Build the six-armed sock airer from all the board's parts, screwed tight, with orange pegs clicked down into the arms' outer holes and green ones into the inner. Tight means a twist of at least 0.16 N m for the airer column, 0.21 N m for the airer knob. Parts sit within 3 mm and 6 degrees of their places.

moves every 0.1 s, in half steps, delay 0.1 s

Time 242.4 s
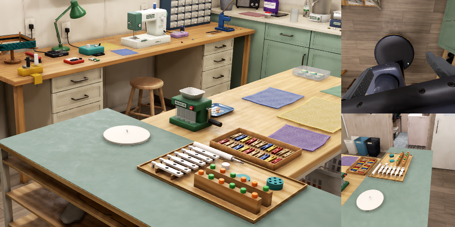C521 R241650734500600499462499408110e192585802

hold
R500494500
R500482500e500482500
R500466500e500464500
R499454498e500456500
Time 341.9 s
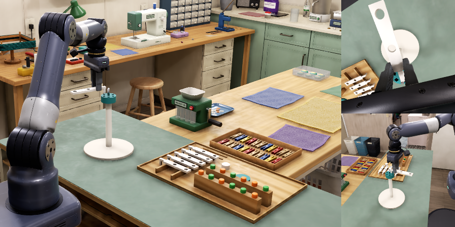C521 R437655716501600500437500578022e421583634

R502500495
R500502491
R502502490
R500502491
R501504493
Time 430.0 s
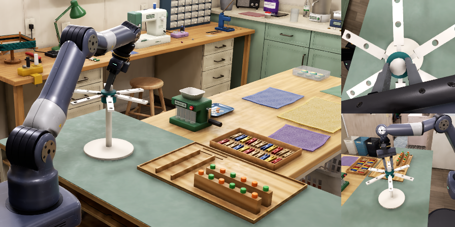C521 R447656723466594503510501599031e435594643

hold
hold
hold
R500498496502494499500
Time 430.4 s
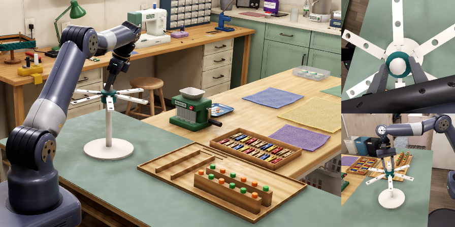C521 R447656723466594503510501599044e435594643

R500498496507476492500
R500500496514452482500
R500500496518430476500
R500502496519414474500
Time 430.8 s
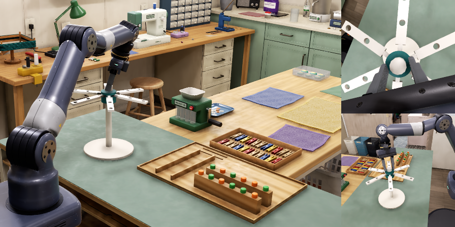C521 R447656723472596502492496600044e434593643

R503502496516408473500
R503500496511410473500
R504500498506422475500
R501500497502442481500
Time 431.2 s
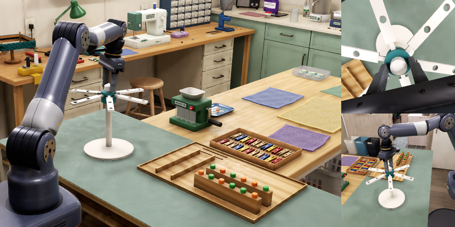C521 R447657723491600500431494572044e428590642

R501498497500470491500
R501498497501490497500
R501498497
hold
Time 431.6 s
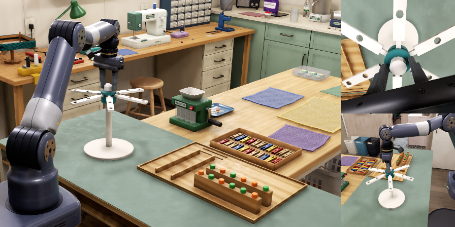C521 R448657723500600500414500551044e426590642

hold
hold
R502498495
hold
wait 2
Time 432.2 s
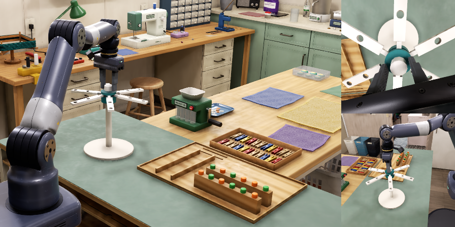C521 R448657722500600500414500551044e426589641

hold
R500498500500500500460
R500498500500500500460
R501498497500500500460
R500498496502500499465
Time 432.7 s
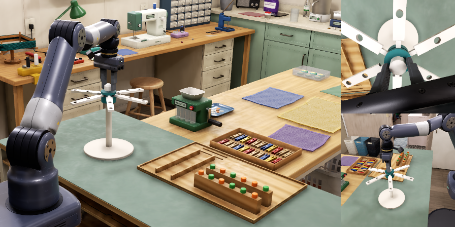C521 R448657723500600500414500551032e426590642

hold
hold
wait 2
R500498496500530500500
R500498496500562500500
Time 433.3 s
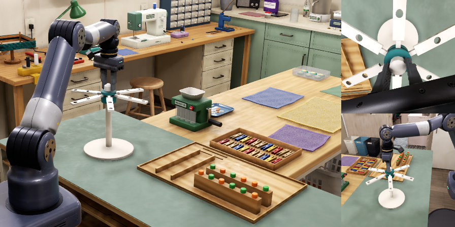C521 R448657723500600500414500551031e426589641

R500498496500588500500
R500498496500606500500
R500498496500614500500
R501498497498616501500
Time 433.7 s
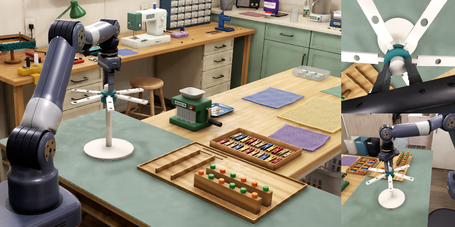C521 R448657723500600501459500591031e426589641

R501498497498614501500
R498498496500616500500
R499498498500616500500
R499498498500612500500
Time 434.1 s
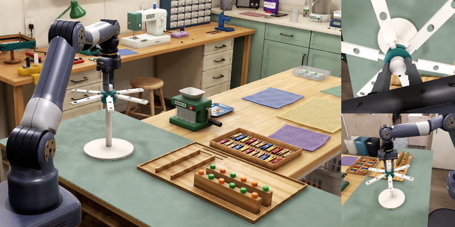C521 R448657723501600500544499590031e426589641

R501498497500584500500
R501498497500556500500
R501498497500542500500
R499498498500538500500
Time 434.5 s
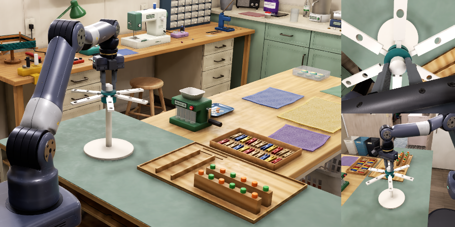C521 R448657722501600500591499542031e426589641

R500498500498538501500
R502498499499544503500
R502498499501570502500
R502498499500600500500
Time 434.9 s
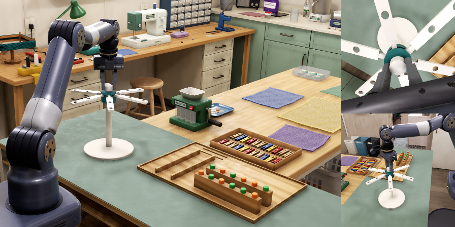C521 R448657722501600500599499517031e426590641

R502498499500612500500
R502498499502616499500
R502498499502618499500
R502498499502616499500
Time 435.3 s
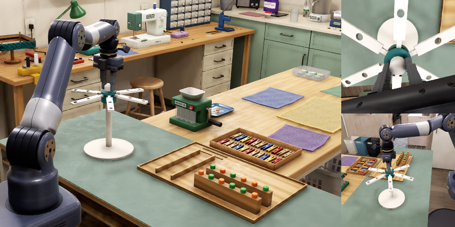C521 R447657722501600499581499441031e426590642

R504498498502620499500
R504498498502618499500
R504498498500616500500
R504498498500616500500
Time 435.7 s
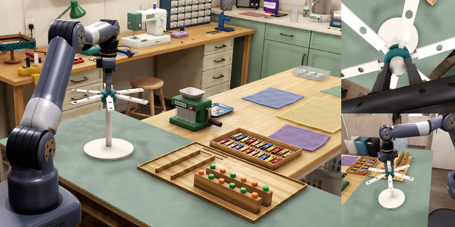C521 R447657723500600500507500400031e426590641

R503498496499616498500
R503498496499616498500
R503498496499616498500
R503498496499612498500
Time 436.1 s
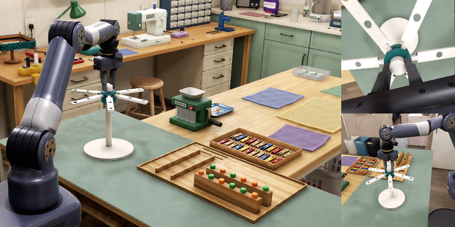C521 R447657723500600500428500431031e426590642

R502498495500598500500
R502498495500576500500
R502498495499544498500
hold
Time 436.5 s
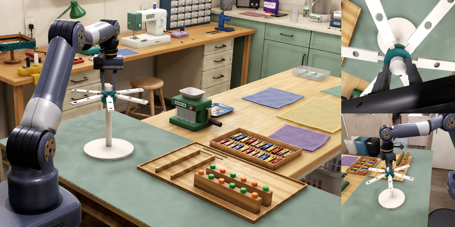C521 R447657723500600501400500495031e426589641

hold
hold
R502498495500500500510
R502498495500500500509
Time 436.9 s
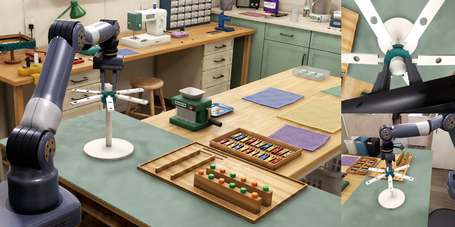C521 R447657723500600500400500502031e426589641

hold
hold
R499498498500482500500
R499498498500454500500
